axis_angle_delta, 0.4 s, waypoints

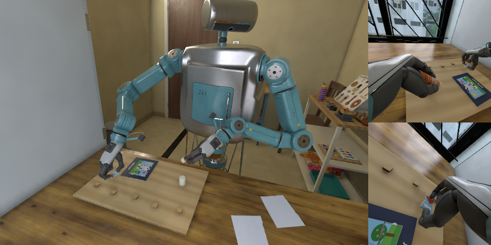R 543 -218 795, -1 0 -100, 100 3 -1, 19, tips 17 22 107, 17 69 108, 6 43 69. L 361 27 877, 18 -72 -67, -97 -24 0, 16, tips 15 -30 124, 23 -60 125, 7 -61 125. Base. Camera 925 339 1299, -79 -48 -39, -53 85 3

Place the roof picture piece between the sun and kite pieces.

right position: -4.7 1.8 0.0; rotation: -0.01 0.00 -1.00 31.2; gripper: 1.6; thumb: 0.0 0.2 -0.1; index: 0.1 -0.4 -0.1; middle: 0.0 0.0 0.0
left position: 0.1 0.1 0.0; gripper: 0.0; thumb: 0.2 -2.3 -0.8; index: -0.2 1.3 -0.5; middle: -0.1 1.0 -0.4
base: 0.0 0.0 0.0
